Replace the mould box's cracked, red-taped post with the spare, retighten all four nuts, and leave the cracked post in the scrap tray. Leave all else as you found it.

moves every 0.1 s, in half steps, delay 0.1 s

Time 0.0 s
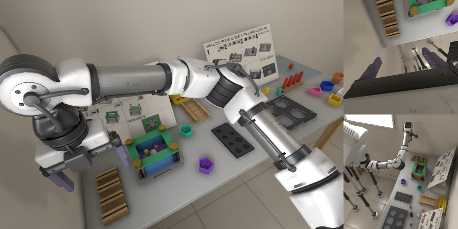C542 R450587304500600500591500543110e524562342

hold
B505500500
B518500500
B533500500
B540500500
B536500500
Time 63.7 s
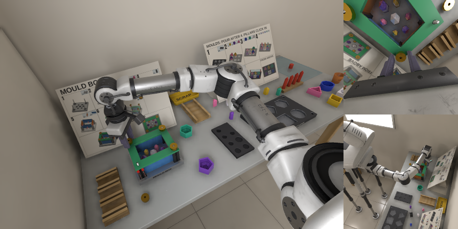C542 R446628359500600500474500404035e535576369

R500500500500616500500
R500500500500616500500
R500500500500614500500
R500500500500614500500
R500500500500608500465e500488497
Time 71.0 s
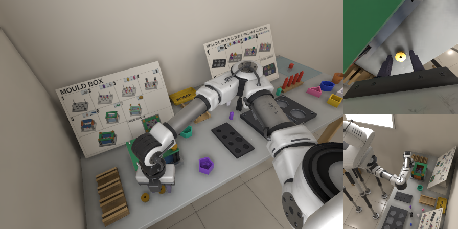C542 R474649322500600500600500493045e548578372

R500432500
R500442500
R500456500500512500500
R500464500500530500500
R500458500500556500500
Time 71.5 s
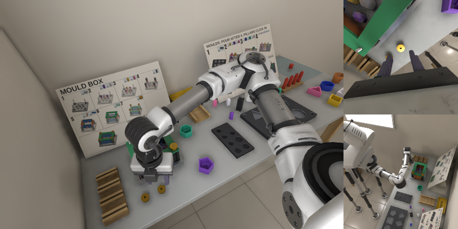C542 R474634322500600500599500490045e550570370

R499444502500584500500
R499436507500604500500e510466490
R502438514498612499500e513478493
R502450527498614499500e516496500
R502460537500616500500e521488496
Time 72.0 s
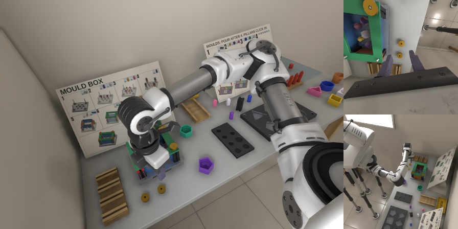C542 R474619323500600500563500422045e552561368

R501472547500616500500e523500500
R503482558500616500500e528494497
R501494570500614500500e531498499
R503500577501614498500e527504501
R504504579501616498500e527496498
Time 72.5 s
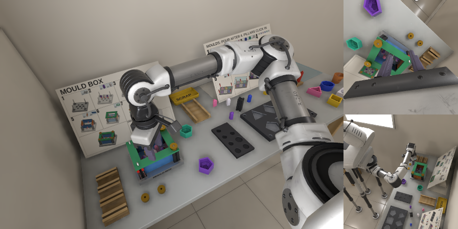C542 R475613337500600499461499408045e559560367

R504504579502616501500e521502499
R502502578502616501500e519508502
R504504579500616500500e515498497
R502506578500614500500e511500499
R502508575501614498500e508510503
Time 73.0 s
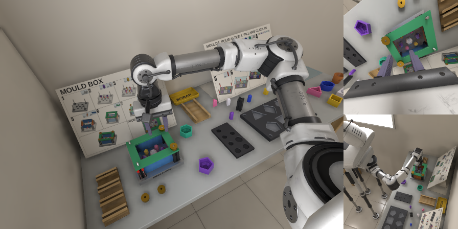C542 R476614358500600499400500491045e565561367

R503518564501612498500e503506502
R501532544502608501500
R501536524502588501500
R500530510500560500500
R499520502500532500500
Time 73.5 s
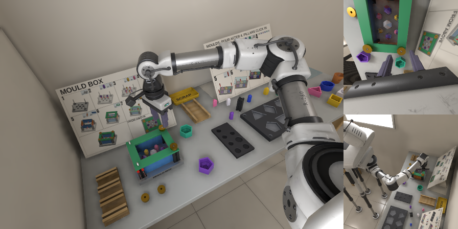C542 R477620373500600500437500578045e566561367

R498510499500512500500
hold
R500500500500500500500
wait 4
R501506498500506500500
R501512498500510500500
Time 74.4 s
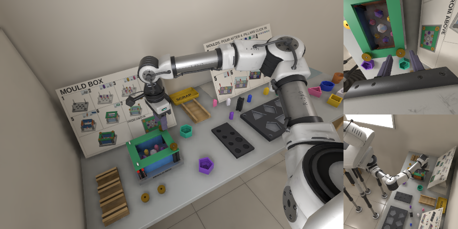C542 R477622373500600500449500586045e566561367

R500518500500508500500
R500522500
R500522500
R500518500500500500460
R500510500500500500460
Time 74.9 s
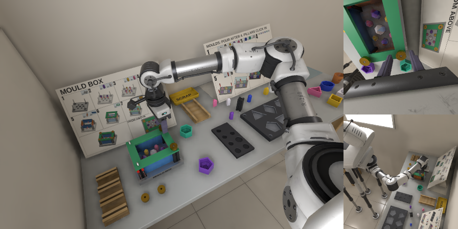C542 R477627373500600500454500589045e566562368

R500504500500500500460
hold
hold
R500500500500500500467
hold
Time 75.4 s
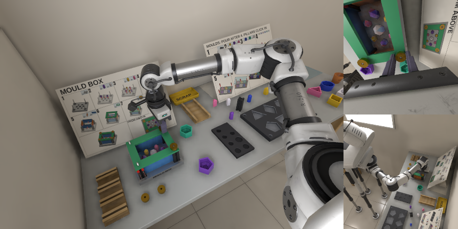C542 R477629373500600500454500589027e566563368

hold
R500500500500492500500
R500500500500450500500
R500498500500406500500
R500498500500384500500
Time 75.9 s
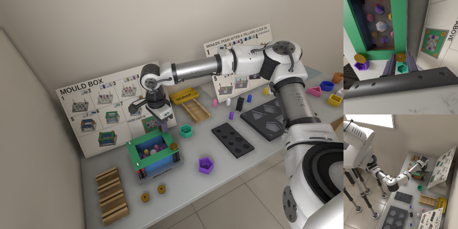C542 R477629373500600500433500575027e566564368

R501498498500380500500
R501498498500378500500e501532508
R501498498500378500500
R500498500500380500500
R500498500500380500500
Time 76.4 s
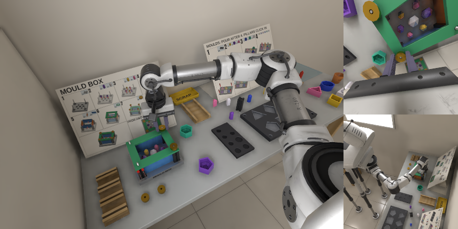C542 R477629373500600500404500473027e566572370

R500498500500380500500
R501498498500378500500
R501498498500378500500
R501498498500380500500
R501498498500380500500
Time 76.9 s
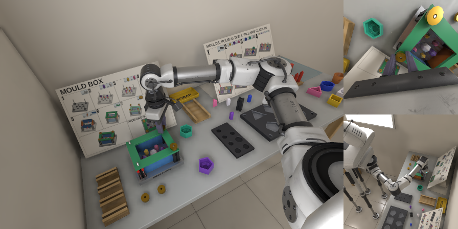C542 R477628373500600500483500402027e566577372

R500498500500378500500
R502498501500378500500
R502498501500380500500e498522503
R501498498500380500500
R500498500500380500500
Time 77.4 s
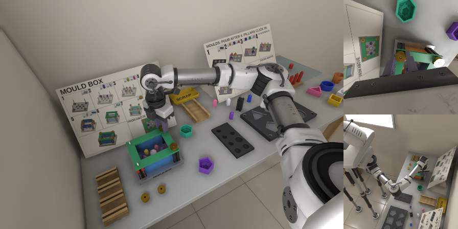C542 R477628373500600500581500442027e565582372

R500498500500378500500
R500498500500378500500e501488498
R502498501500380500500e502478497
R502498501500380500500
R502498501500378500500
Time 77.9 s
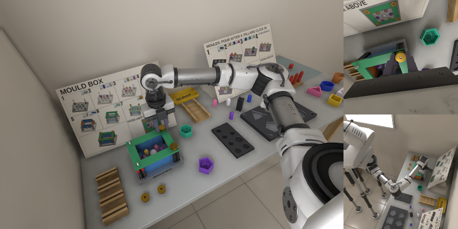C542 R477628373500600500588500548027e565582372

R500498500500386500515
R500498500500430500508
R500498500500474500500
hold
hold
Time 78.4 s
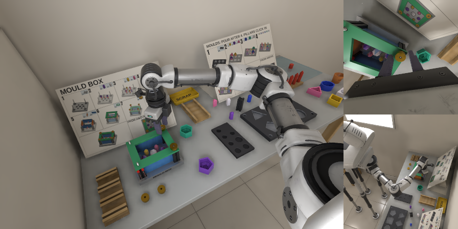C542 R477628373500600500540500592042e565584373

hold
hold
hold
R500500500500550500500
R500500500500600500500
R501500498500620500500
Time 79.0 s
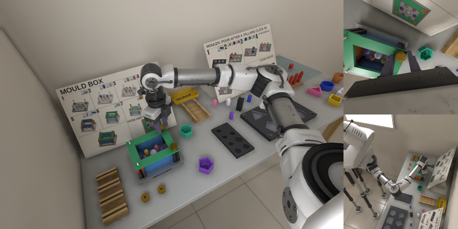C542 R477628373500600500562500579035e565583372

R500500500500620500500
R502500501500620500500e501488498
R500500500500622500500
R500500500500622500500
R500500500500620500500
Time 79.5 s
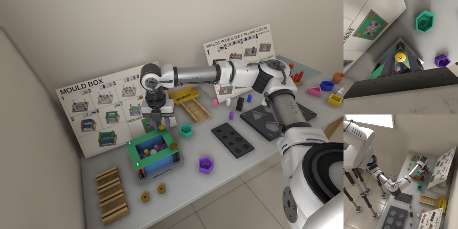C542 R477628373500600500598500479035e566579372

R500500500500620500500
R500500500500620500500
R500498500502622501500
R500500500502622501500e502486497
R500500500500620500500
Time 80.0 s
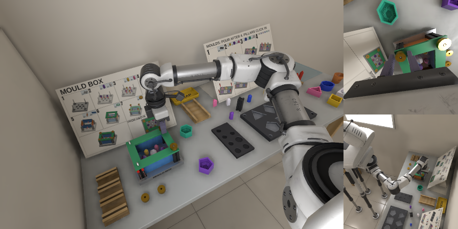C542 R477628373500600500523500403035e566573371

R500500500499620502500
R500500500500620500500
R500500500500620500500
R498500499500622500500
R500500500500622500500
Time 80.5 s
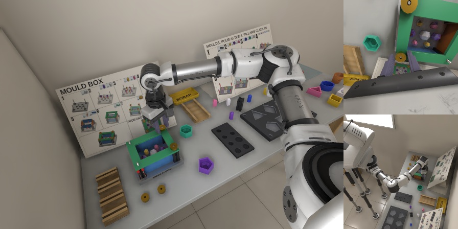C542 R477628373500600500423500437035e566567369

R500500500500620500500e499484494
R500500500500620500500e502502501
R500500500500620500500
R500500500500620500500e498496499
R500500500500622500500e502506501
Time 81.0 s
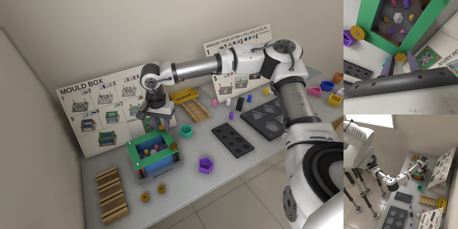C542 R477628373500600500409500542035e566563368

R500500500500614500465
R500500500500570500500
R500498500500526500500
hold
hold
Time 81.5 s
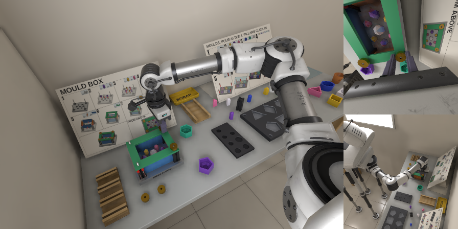C542 R477628373500600500455500589026e566562367

hold
R500500500500490500500
R500500500500450500500
R500500500500406500500
R500500500500384500500
R500500500500378500500e500534510
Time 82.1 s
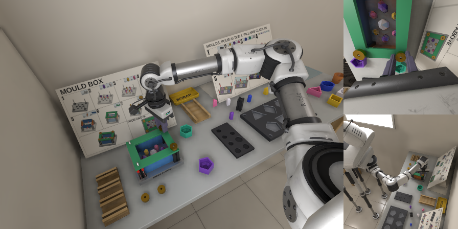C542 R477628373500600500426500567026e566564368

R500500500500378500500
R500500500500380500500
R500500500500380500500
R500500500500380500500
R500500500500378500500
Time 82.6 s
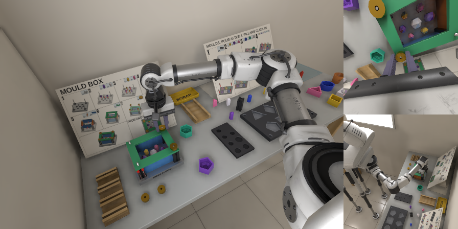C542 R477628373500600500407500463026e566572370

R500500500500378500500
R500500500500380500500
R500500500500380500500
R500500500500378500500e499524504
R500498500500378500500
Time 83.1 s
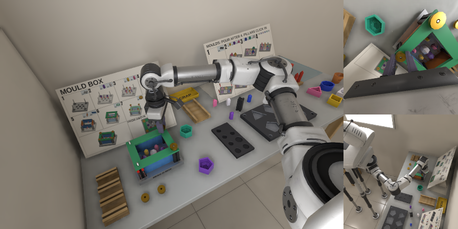C542 R477628373500600500494500400026e566577372

R500498500500380500500
R500498500500380500500
R500498500500380500500
R500498500500378500500
R500498500500378500500
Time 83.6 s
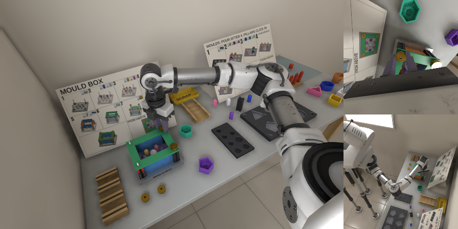C542 R477628373500600500587500451026e565582372

R500498500500380500500e501490498
R500498500500380500500
R500498500500378500500
R500498500500378500500
R500498500500388500515
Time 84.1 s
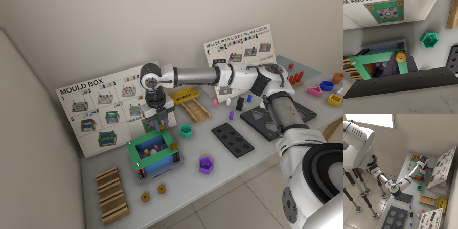C542 R477628373500600500582500558026e565583372

R500498500500430500509
R500498500500474500500
hold
hold
hold
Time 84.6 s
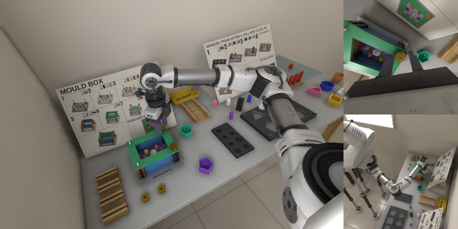C542 R477628373500600500540500591041e565584373

hold
hold
R500502500500550500500
R500502500500600500500
R503500500500618500500
R503500500500620500500
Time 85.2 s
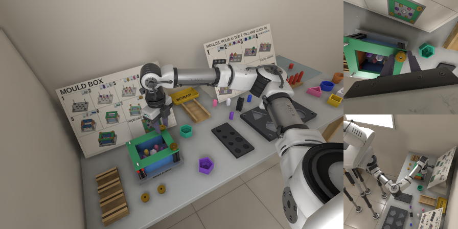C542 R477628373500600500570500571035e565583372

R500500500500622500500
R499500502500620500500
R500500500500620500500
R500500500502622501500
R500500500502622501500
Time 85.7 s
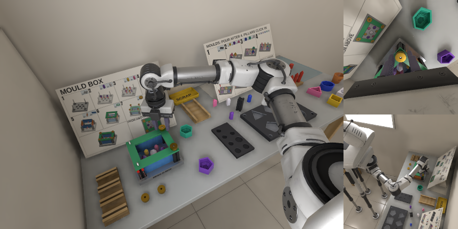C542 R477628373501600500595499468035e566578372

R500500500499620502500
R500500500499620502500
R500500500500620500500
R500500500500620500500
R500500500500622500500
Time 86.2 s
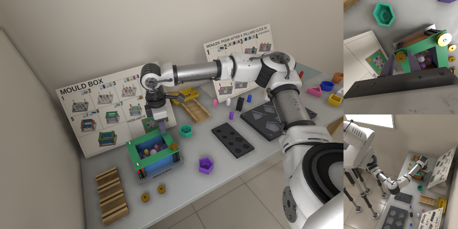C542 R477628373500600500512500401035e566572370

R500500500500622500500
R500500500500620500500e499478494
R500500500500620500500
R500500500500620500500
R500498500500620500500e500492497
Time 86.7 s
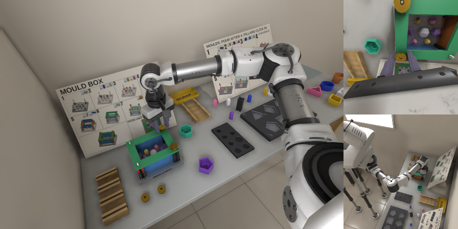C542 R477628373500600500416500446035e566565369

R500500500500622500500e502504501
R500502500500622500500
R500500500500620500500e500500500
R501498498500620500500e499504502
R500502500500612500465
